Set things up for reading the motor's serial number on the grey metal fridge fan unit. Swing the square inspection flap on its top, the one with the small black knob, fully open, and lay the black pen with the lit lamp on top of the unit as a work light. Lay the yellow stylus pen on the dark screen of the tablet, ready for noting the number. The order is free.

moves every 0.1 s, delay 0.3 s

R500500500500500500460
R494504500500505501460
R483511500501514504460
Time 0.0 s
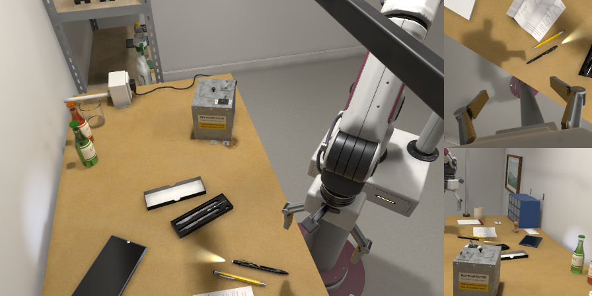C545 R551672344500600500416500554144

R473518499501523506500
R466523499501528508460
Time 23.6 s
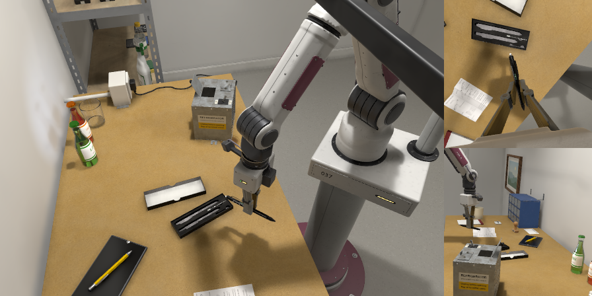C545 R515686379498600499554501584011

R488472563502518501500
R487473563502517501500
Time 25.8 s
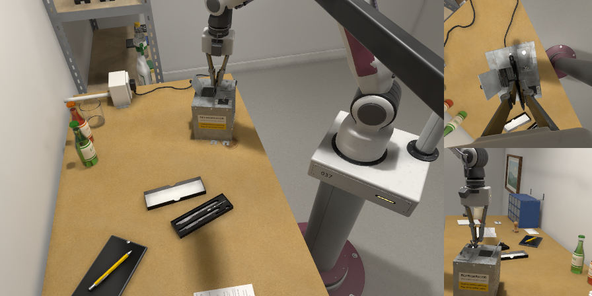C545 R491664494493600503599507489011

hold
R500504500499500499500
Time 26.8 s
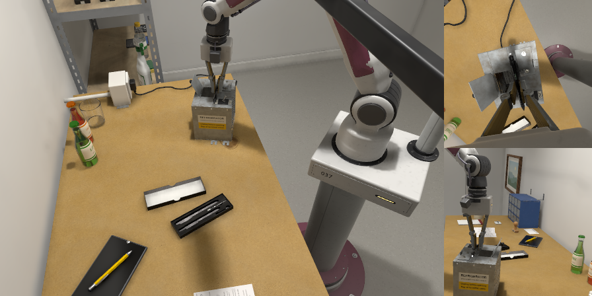C545 R491672495498600501599502488011

hold
hold
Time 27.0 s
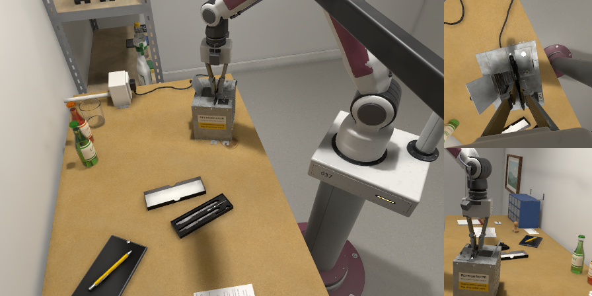C545 R492673495499600500599501488011

R500500500500500500515
hold
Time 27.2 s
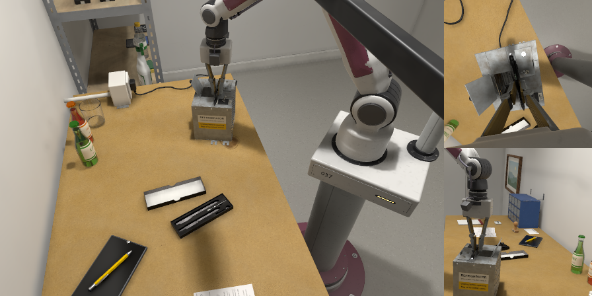C545 R492673495499600500599501488011

hold
hold
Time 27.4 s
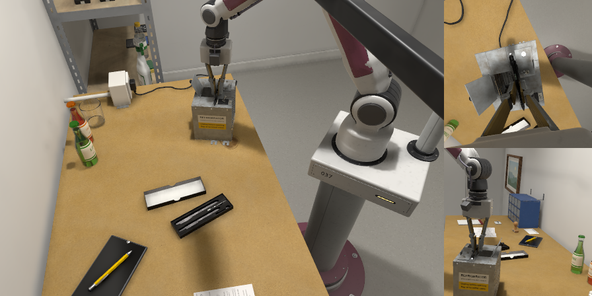C545 R492673495499600500599501488011

hold
hold
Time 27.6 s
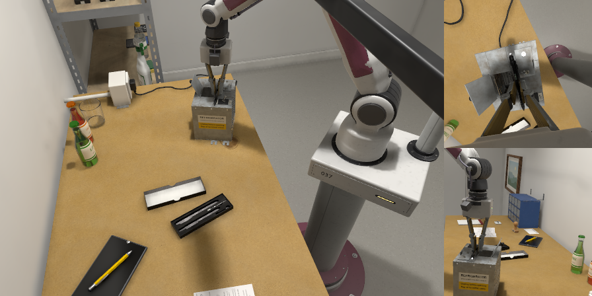C545 R492673495499600500599501488011

hold
hold
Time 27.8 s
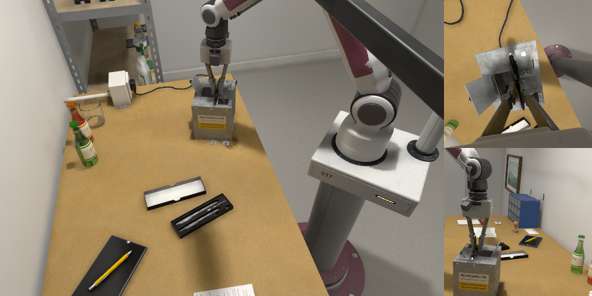C545 R492673495499600500599501488011

hold
hold
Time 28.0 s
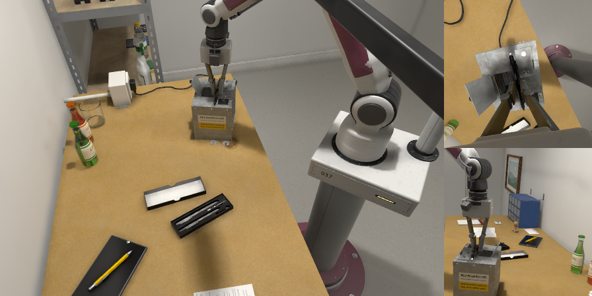C545 R492673495499600500599501488013

hold
hold
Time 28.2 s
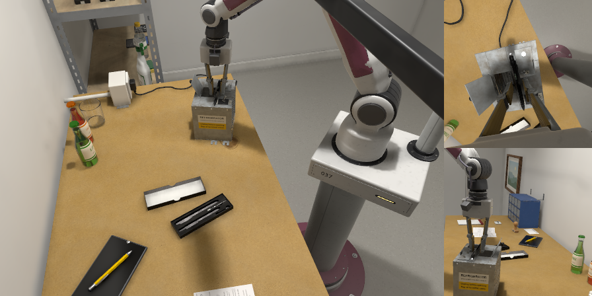C545 R492673495499600500599501488026

R500489500501500502500
R500478500502500504500
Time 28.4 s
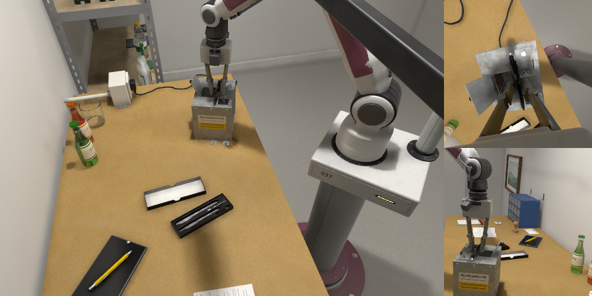C545 R492673495499600500599501488026

R502464499503500506500
R506457497504500507500
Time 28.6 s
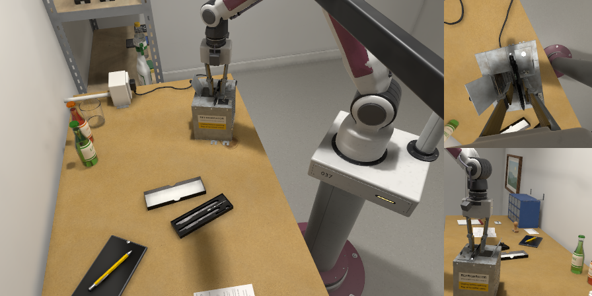C545 R492673495499600500599501488026

R513455493504500507500
R518458491503500507500
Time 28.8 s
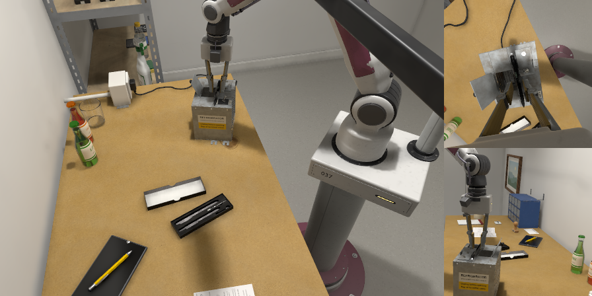C545 R492669495496600502599504488026

R520465489503500505500
R518472490502500504500
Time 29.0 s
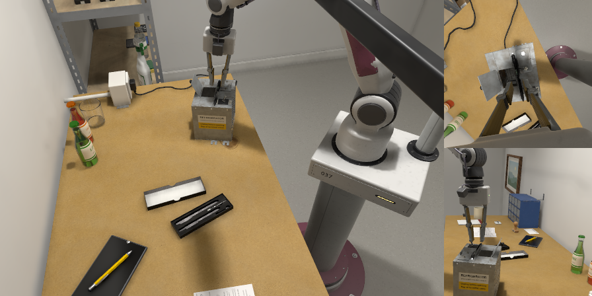C545 R493661494492600504599509488026

R512482493
hold
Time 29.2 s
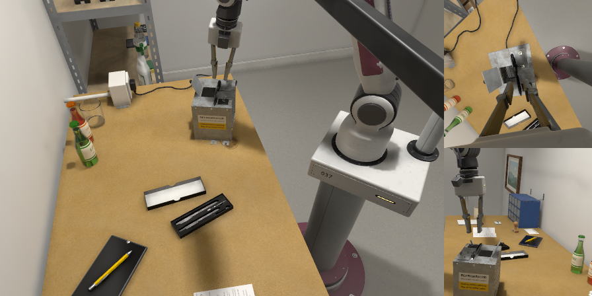C545 R496654492487599506598513489026

hold
R501500500
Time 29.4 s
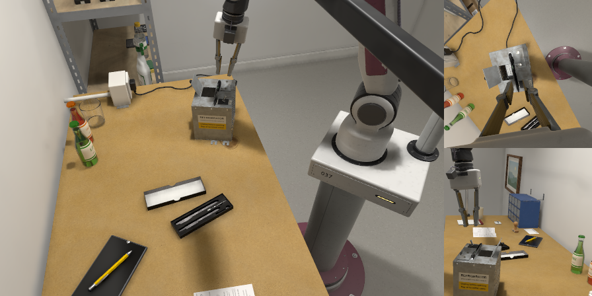C545 R498650491485599507598515489026

hold
hold
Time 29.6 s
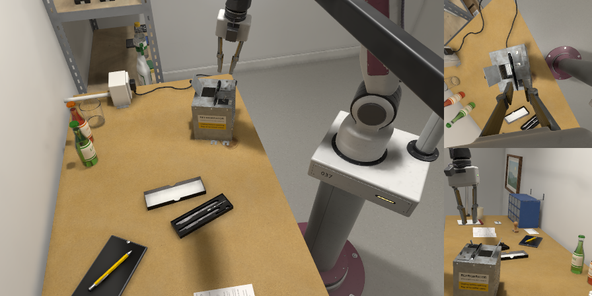C545 R500648490485599508598516489026

hold
hold
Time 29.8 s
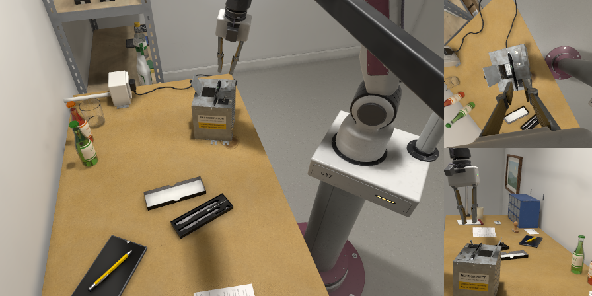C545 R500648490485599507598516489026

hold
hold
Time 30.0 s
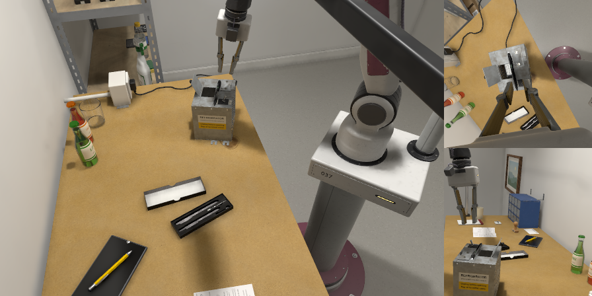C545 R500648490485599507598516489026

hold
hold
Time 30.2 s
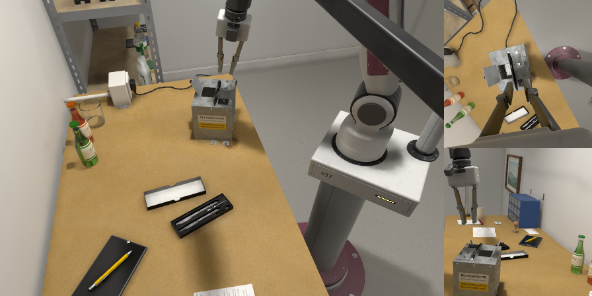C545 R500648490485599507598516489026

hold
hold
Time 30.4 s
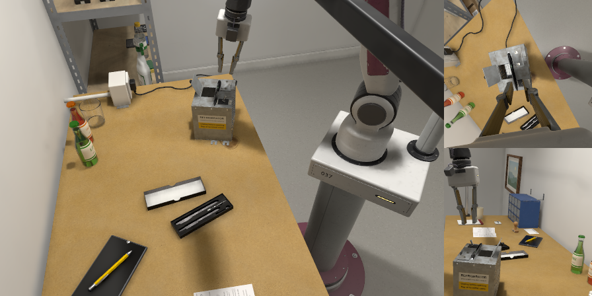C545 R500648490485599507598516489026

done
